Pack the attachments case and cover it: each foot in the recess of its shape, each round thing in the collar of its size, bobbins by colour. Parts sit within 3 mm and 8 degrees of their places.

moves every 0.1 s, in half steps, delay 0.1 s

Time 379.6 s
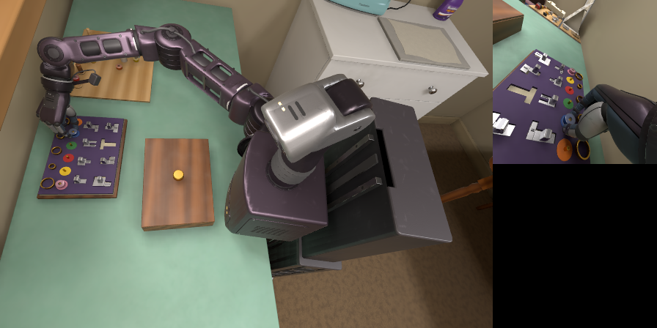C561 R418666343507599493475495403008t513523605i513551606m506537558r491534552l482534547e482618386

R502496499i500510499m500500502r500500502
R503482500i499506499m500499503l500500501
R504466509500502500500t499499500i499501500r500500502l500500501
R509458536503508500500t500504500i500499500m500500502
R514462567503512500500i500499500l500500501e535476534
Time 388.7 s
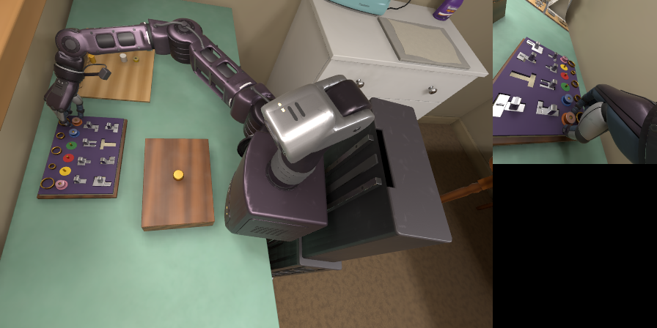C561 R418666353502600493459495409015t513521604i513559605m506537559r492535553l482533548e488617392

R515456538502502503500t500498500
R527462567504504505500t500501500r500500501
R534472591505506506500r500500501e555486542
R538480603506508508500e561488543
R540488607507508507500e563490539
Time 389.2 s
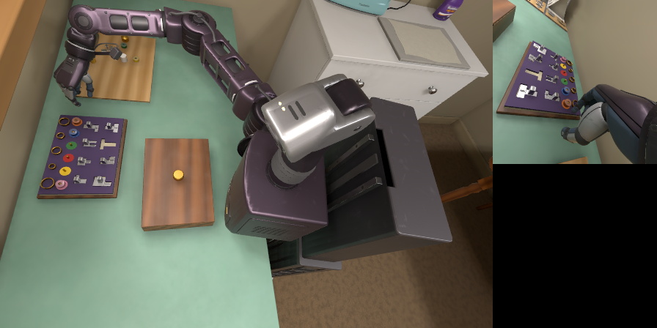C561 R423657368498600496456495410017t513518604i513559605m506537562r492534555l482533550e495614398

R540494607507508507500
R539496605507508507500
R540502607507508507500
R540506607507508507500
R539510608507508507500
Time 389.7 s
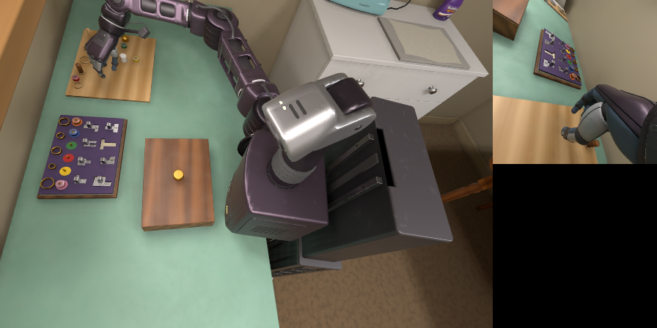C561 R432657396491600502450497414017t513518604i513559605m506537562r492534555l482533550e510614407

R538516606509508506500
R537522602509508506500
R533530587509508506500
R527536567506506505500
R515536538
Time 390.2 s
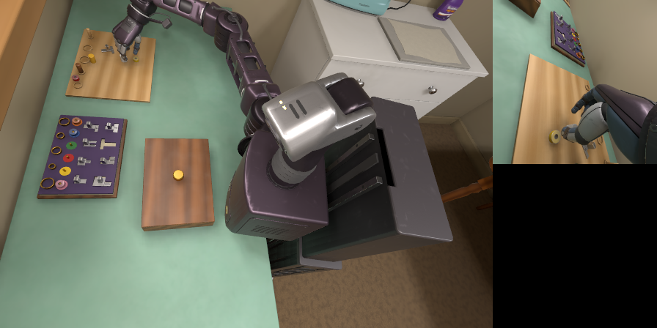C561 R441663421486599509444500417017t513518604i513559605m506537562r492534555l482533550e517617410

R507532517
R502522503e493502500
R499514498
hold
R500502497
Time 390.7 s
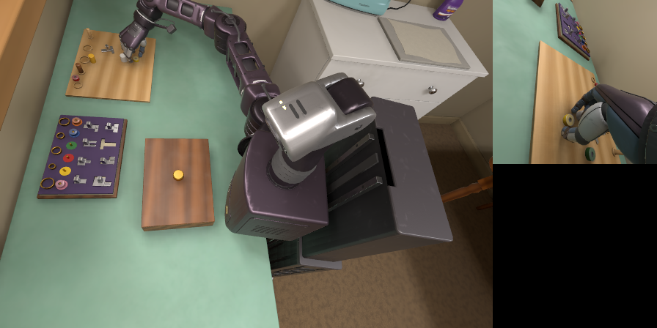C561 R442669425486598510444500417017t513518604i513559605m506537562r492534555l482533550e517618410

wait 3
R502500499t500504500i500495500
hold
Ri500495500
R500500497t499503500i500495500
Rt499503500i500495500
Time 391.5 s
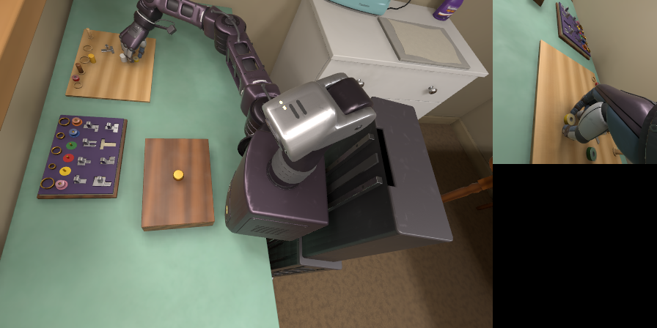C561 R443669425486598510444500417011t513522604i513555605m506537562r492534555l482533550e517618409

Rt499503500i500495500
Rt500503501i501494500
R502498499t501502500i501496499
R500490497t501503499i501496498m499500499r500500498l500501499
R501478492t501507498i501493498m500500498
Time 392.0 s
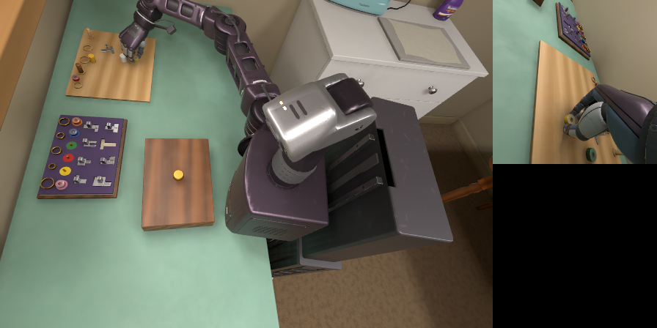C561 R442669425485598510444500417008t512524605i513551606m506537562r492534555l482533550e517618409

R496466471m500500497r500500498l500500498
R492464444t500506499r500501498l500500498
R486468416
R483472399
R482478390
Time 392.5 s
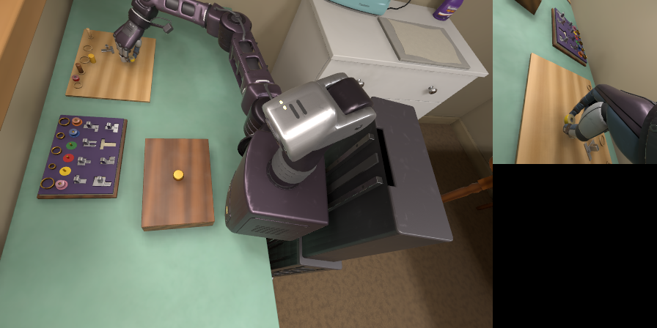C561 R441663416486598510444500417007t513524605i513550606m506537559r492534552l482533547e520616411

R479484386
R480488384
R480490384
R481490385
R481492385
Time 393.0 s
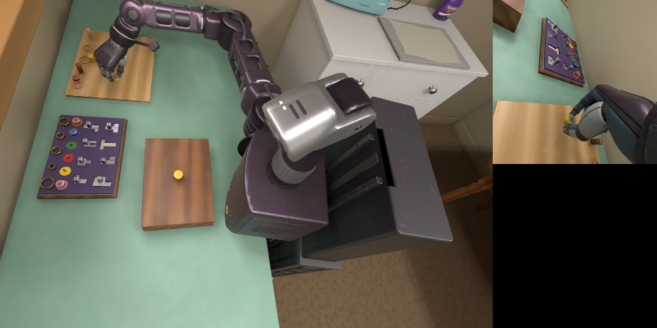C561 R436659388486598510443500417007t512524605i513550606m506537559r492535552l482533547e518615410

R481494385e456476480
R479496386
R479496386
R481498385
R481500385
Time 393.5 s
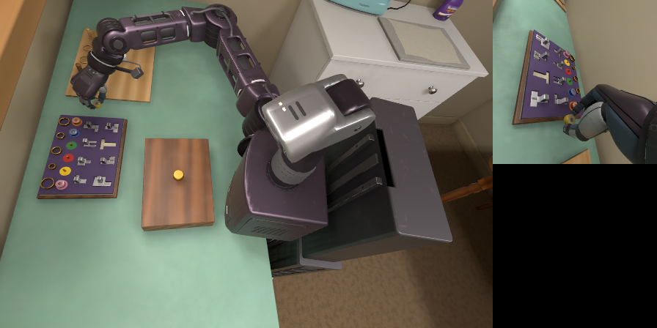C561 R430658360486598510444500417007t512524605i513550606m506537559r492535552l482533547e507611405

R481500385
R481502385e430486447
R480504388e436482445
R482506394
R485510405
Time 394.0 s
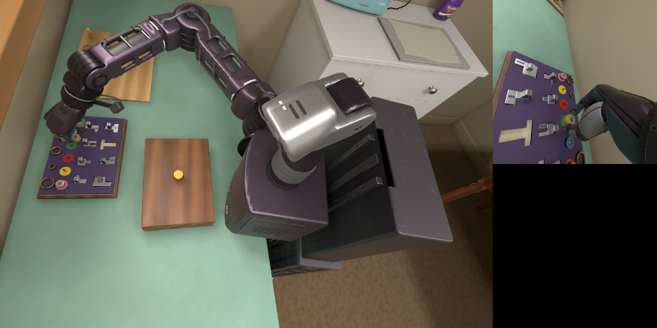C561 R425658331486599510444500417007t512524605i513550606m506537559r492535552l482533547e490608393

R488510425
R493512446
R497512472
R500510490
R500506497
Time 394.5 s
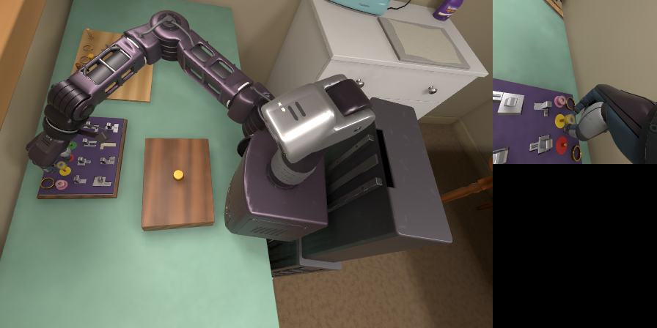C561 R422661315486599510444500417007t512524605i513550606m506537559r492535552l482533547e480609383

hold
hold
hold
hold
Rt502506499i501495499m500500499
hold
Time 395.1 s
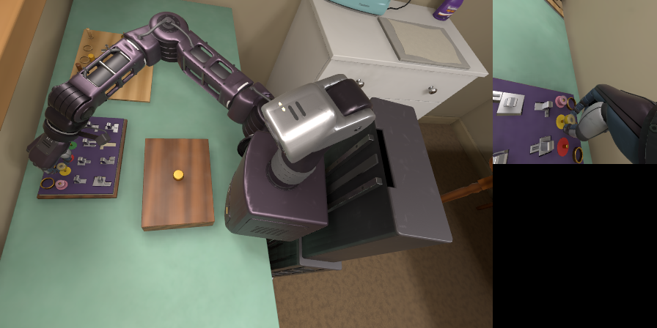C561 R422662315486598510444500417007t512524605i513550606m506537559r492535552l482533547e480609383

hold
hold
hold
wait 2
R503500498498500504500
R503502498496500508500
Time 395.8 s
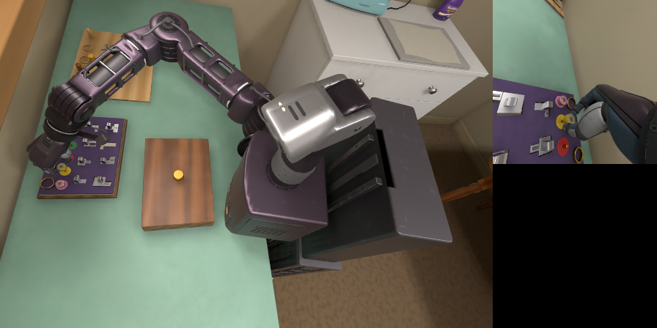C561 R422662315486598510444500417007t514524605i514550606m506537558r492535552l482533547e480609383

R503502498497500507500
R502504499
hold
R502504499
R502502499
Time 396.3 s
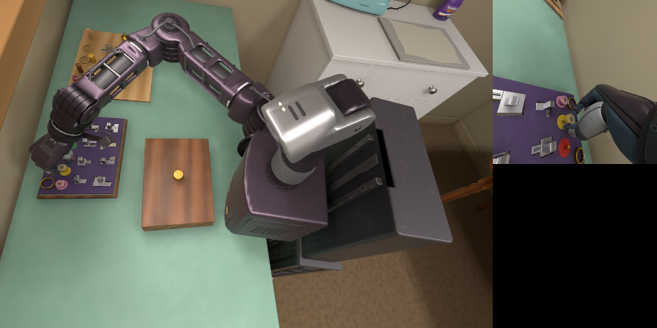C561 R422663314482598508444496417007t514524605i514550606m506537558r492535552l482533547e480610384

R502504499
R502504499
R502508499
R502510499
R502510499
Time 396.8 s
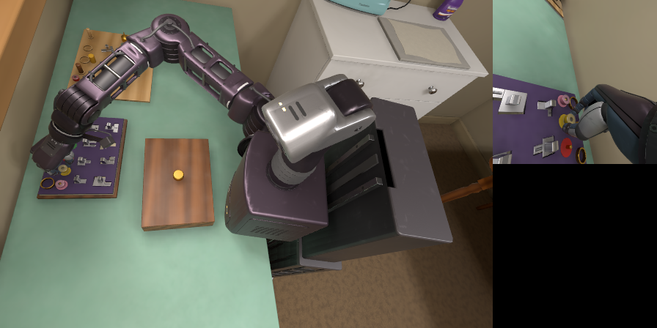C561 R422664315482598508444496417006t514525605i514550606m506537558r492535552l482533547e480611384

Rt499506499i500494498
hold
hold
hold
hold
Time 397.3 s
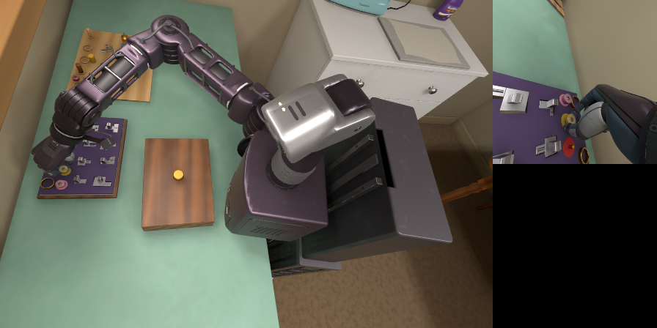C561 R422665315482598508444496417006t512525605i513550606m506537558r492535552l482533547e480612384

R500502497t500503499i500497499
Rt501500500i500499500
Rt500498500i500502500
Rt500496500i499504500
R502500499t500491500i500511499m500500501r500500501l500500501
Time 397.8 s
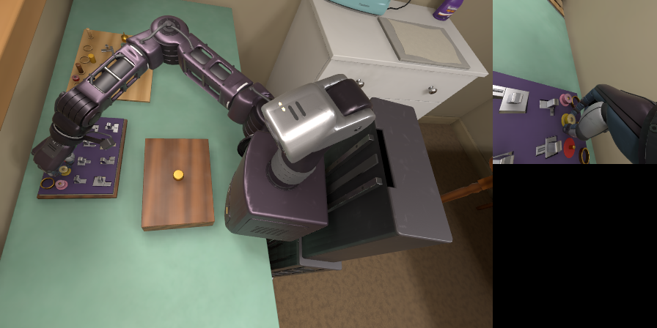C561 R422666314482598508444496417008t512523605i513552606m506537558r492535552l482533547e480612384

R503496500i500509499m500500502r500500502
R502482503i500505499m500499503
R502466513t500499500r500500502l500500501
R505462544500504500500t500503499i500499500m500500502l500500501e526478528
R505466575500508500500l500500501e543482545
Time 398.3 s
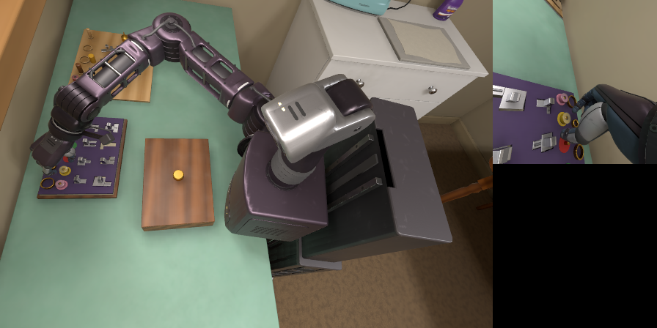C561 R422662317482598508444497418020t512516605i513560605m506536561r492534554l482533548e481611385

R507476601500514500500r500499501e554492554
R508482610502518499500t500501500l501500501e560500555
R509486615502520499500e562498551
R508490613502520499500m500500501
R506492614502520499500
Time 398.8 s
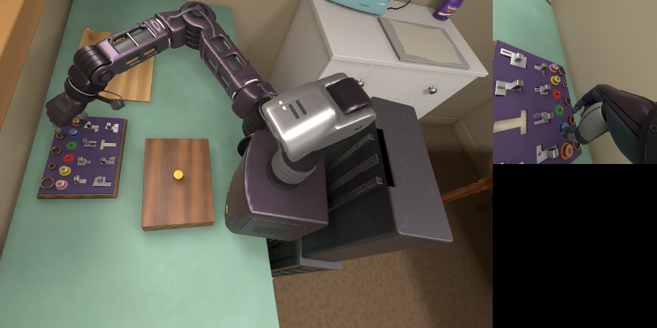C561 R424657343484598511433497426017t513519604i513560605m506537562r492534556l482533550e494608397

R506496614502520499500
R507498616502522499500
R509498615500522497500
R507498616500520497500
R508500613502520499500e539500516
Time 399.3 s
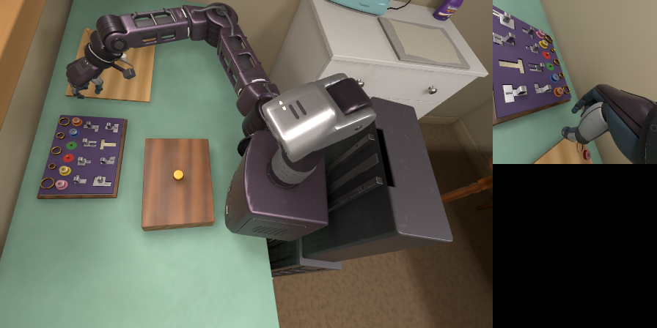C561 R426656372487598513421498439016t513519604i513560605m506536562r492534556l482533550e509611406

R506502614502520499500
R508502613502520499500
R506506614502520499500
R507508616502522499500
R507510616502522499500
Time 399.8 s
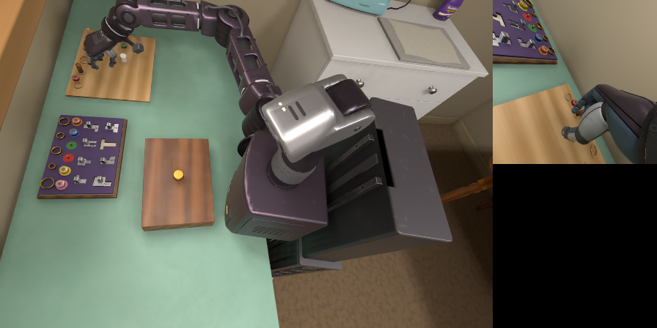C561 R427657401491598515411499454016t513519604i513560605m506536562r492534556l482533550e517612409

R508510613500520500500
R507514611500520500500
R507520609502520499500e480502492
R507528594502516499500
R504530576503510500500
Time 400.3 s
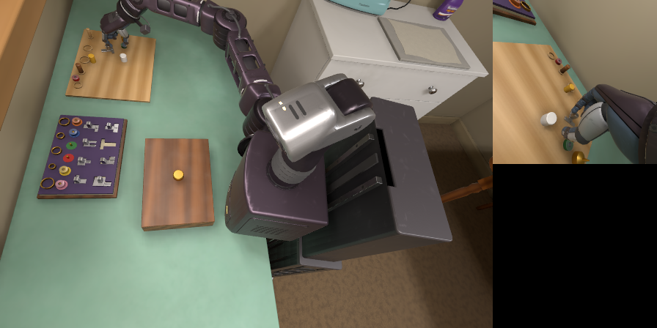C561 R429662430495599516405500470016t513519604i513560605m506536562r492534556l482533550e516614409

R502532548
R501528522
R501520504
R502514499
hold
